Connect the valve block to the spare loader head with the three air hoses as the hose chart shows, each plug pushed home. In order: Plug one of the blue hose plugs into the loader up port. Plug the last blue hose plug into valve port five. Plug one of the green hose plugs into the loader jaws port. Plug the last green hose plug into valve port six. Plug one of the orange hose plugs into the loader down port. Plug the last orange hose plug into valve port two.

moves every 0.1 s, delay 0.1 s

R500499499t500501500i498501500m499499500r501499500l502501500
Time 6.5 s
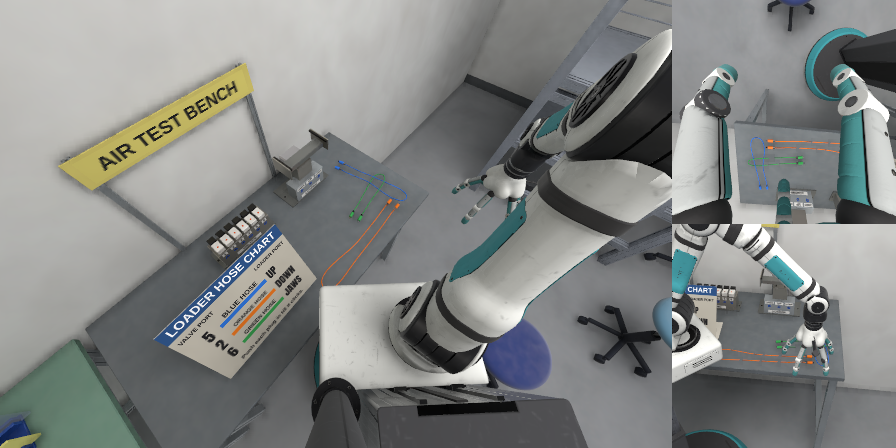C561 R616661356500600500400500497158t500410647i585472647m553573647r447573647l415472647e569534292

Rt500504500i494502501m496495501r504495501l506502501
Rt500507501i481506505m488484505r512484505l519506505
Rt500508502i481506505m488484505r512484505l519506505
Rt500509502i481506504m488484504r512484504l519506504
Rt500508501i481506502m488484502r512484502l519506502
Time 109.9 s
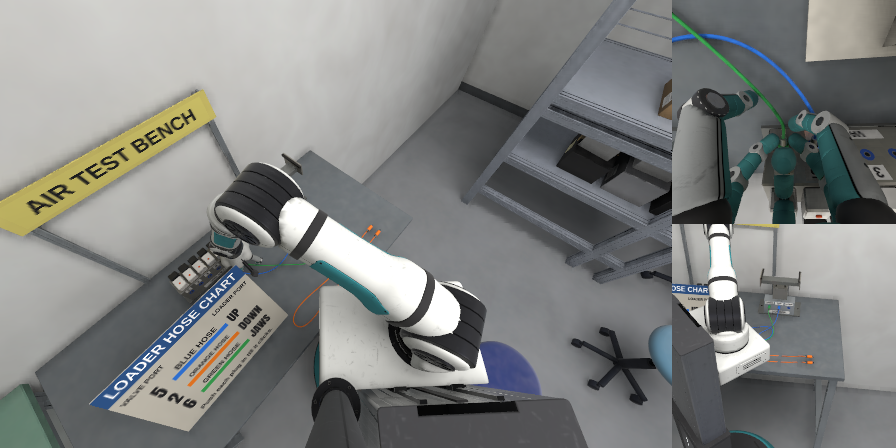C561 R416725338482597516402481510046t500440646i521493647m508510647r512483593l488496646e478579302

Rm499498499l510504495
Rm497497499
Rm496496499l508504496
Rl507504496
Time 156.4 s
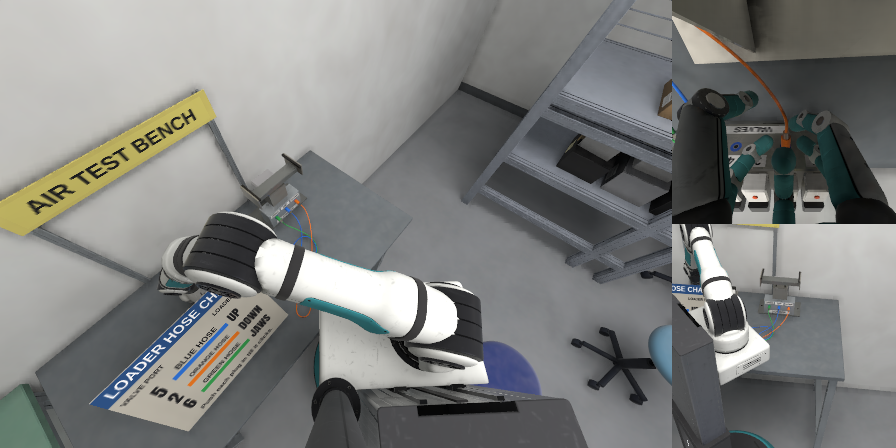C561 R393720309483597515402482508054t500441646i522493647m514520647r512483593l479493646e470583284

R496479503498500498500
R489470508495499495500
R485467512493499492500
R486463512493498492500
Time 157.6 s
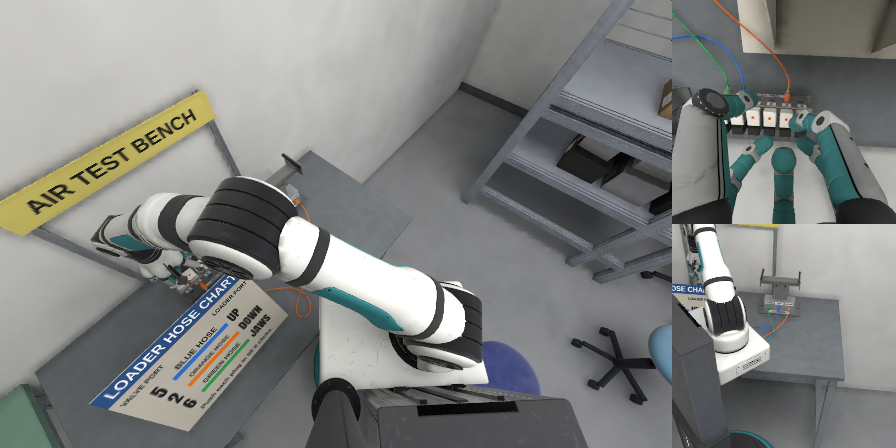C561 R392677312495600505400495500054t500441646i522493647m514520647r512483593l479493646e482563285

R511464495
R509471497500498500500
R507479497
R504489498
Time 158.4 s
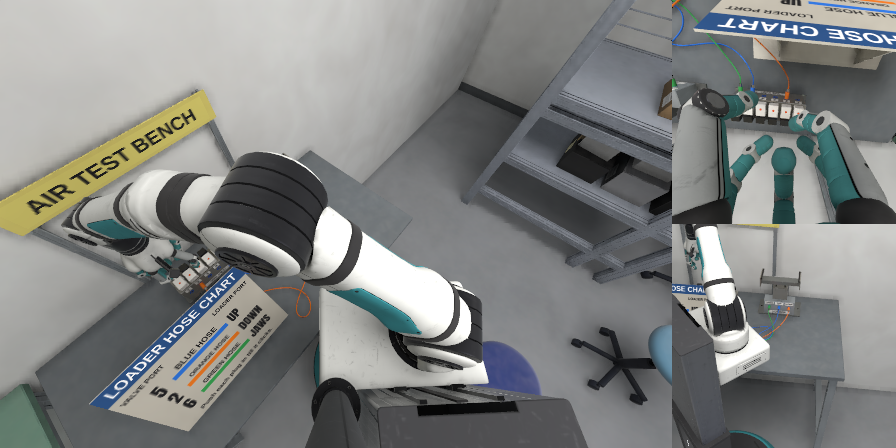C561 R396662310495600504400495497054t500441646i522493647m514520647r512483593l479493646e489555283

R502499500
R502499501
hold
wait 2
Rt500514500i516495500m512516500r484522538l483495500
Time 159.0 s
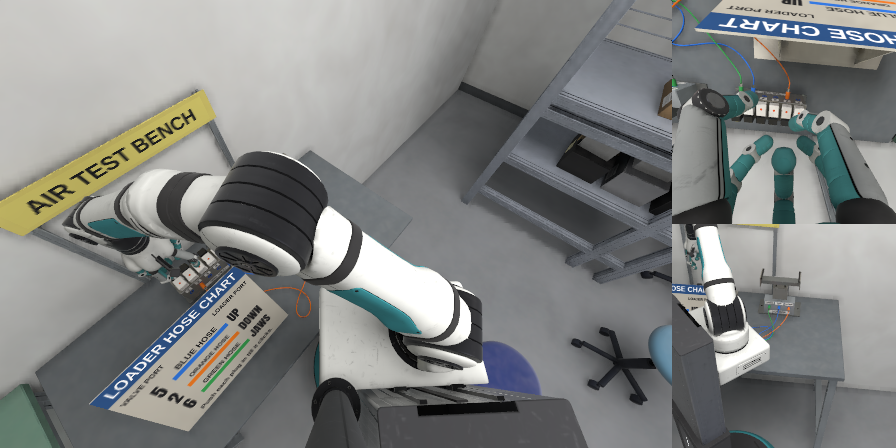C561 R396662310495600504400495497054t500441646i522493647m514520647r512483593l479493646e489555283

Rt500511500i523492500m513517500r460555553l476492500
Rt500504500m511515500r459556544l480494500
Rt500494500i520494500m511514500r472538518l480494500
Rt500490500i516495500m509513500r483523503l484495500
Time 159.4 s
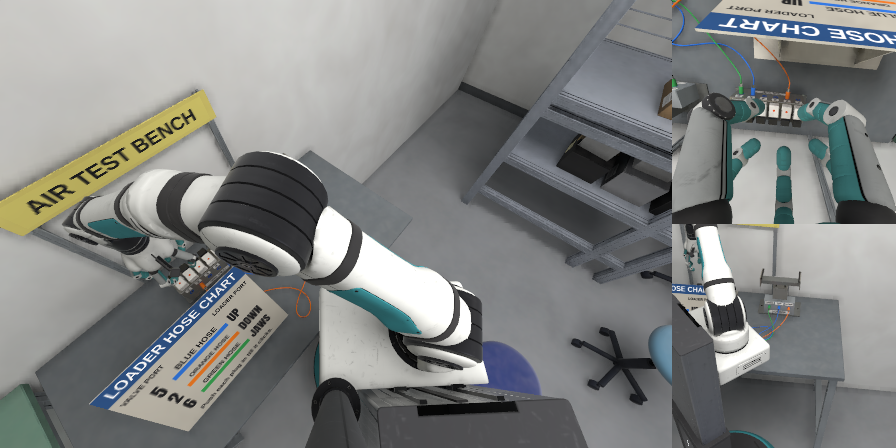C561 R396662310495600504400495497066t500451647i540487647m525535647r482524644l460487647e489555283

Rt500489500i515495500m509512499r489515500l485495500
Rt500489500i512496500m508511499r490514500l487496500
Rt500489500i511496500m507510500r492511500l488496500
Rt500489500i511496500m507510500r493510500l489496500
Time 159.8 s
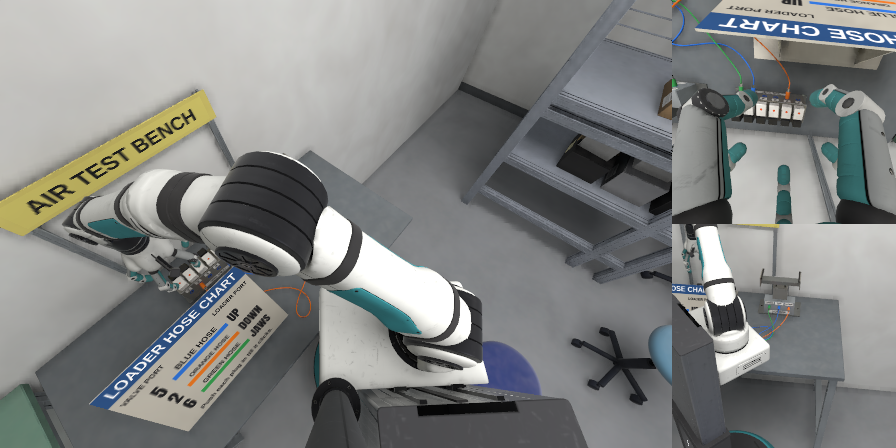C561 R396662310495600504400495497111t500436647i560480647m537551647r463551647l440481647e489555283

Rt500489500i511496500m507509500r493510500l489496500
Rt500489500i511497500m507509500r493510500l489496500
Rt500490500i511497500m507509500r494509500l489497500
Rt500491500i511497499m506509499r494509499l490497499
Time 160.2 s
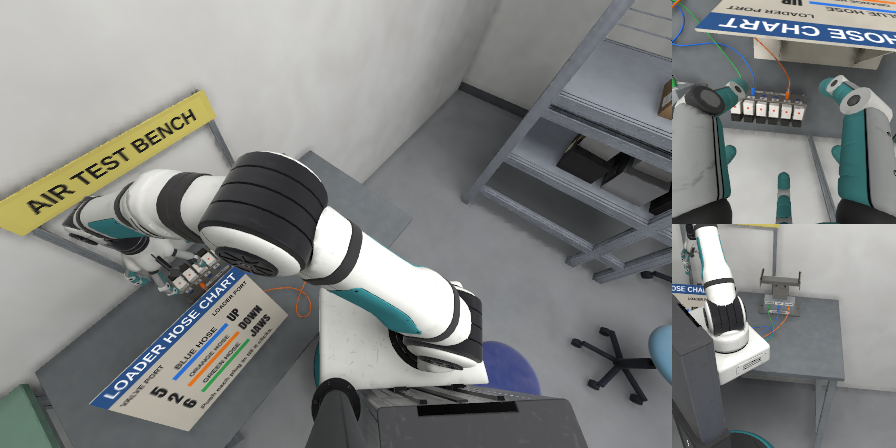C561 R396662310495600504400495497141t500421647i574476647m546563647r454563647l426476647e489555283

Rt500492501i509497500m505507500r495507500l491497500
Ri506498500m504505500r496505500l494498500
Rt500497500m502503500l497499500
Rt500497499
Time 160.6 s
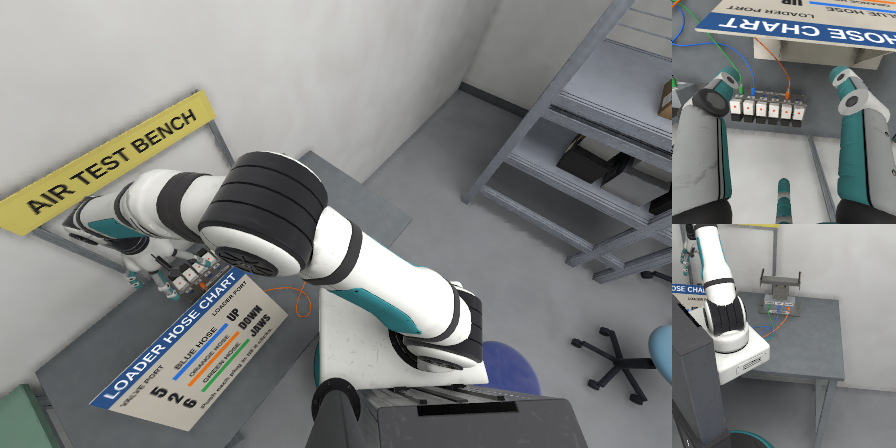C561 R396662310495600504400495497158t500412648i586472647m553572647r447572647l415472647e489555283

Rt500499499
hold
hold
hold
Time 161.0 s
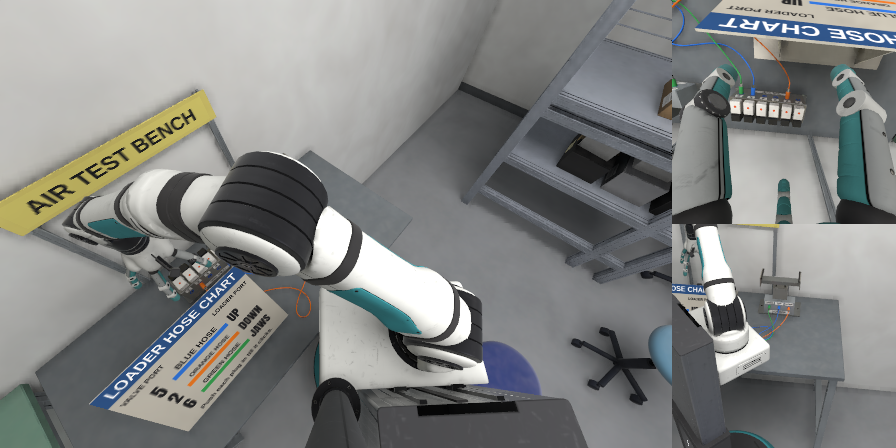C561 R396662310495600504400495497158t500410647i586472647m553573647r447573647l414472647e489555283

hold
hold
hold
hold
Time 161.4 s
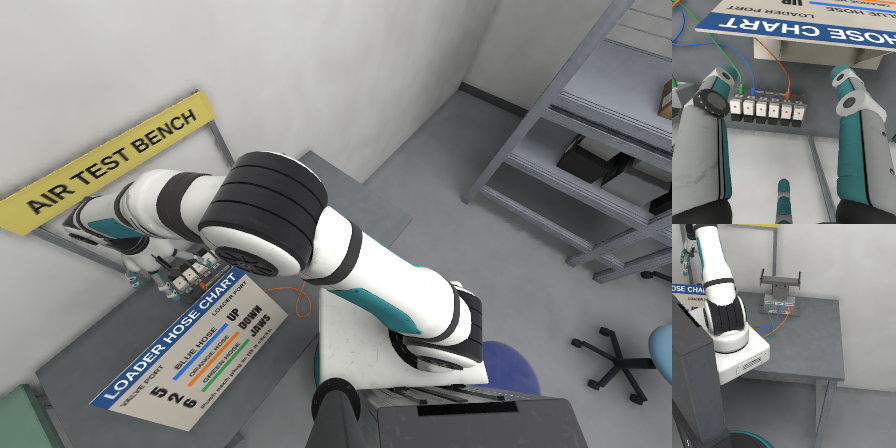C561 R396662310495600504400495497158t500410647i586472647m553573647r447573647l414472647e489555283

hold
hold
hold
hold
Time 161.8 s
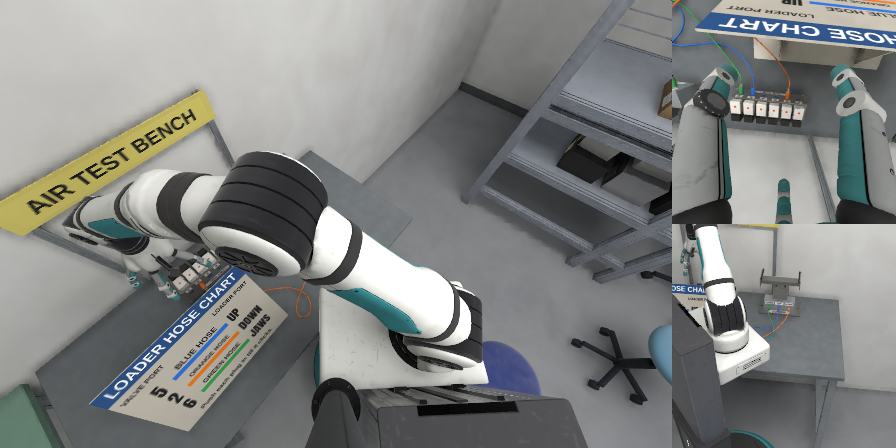C561 R396662310495600504400495497158t500410647i586472647m553573647r447573647l414472647e489555283

done
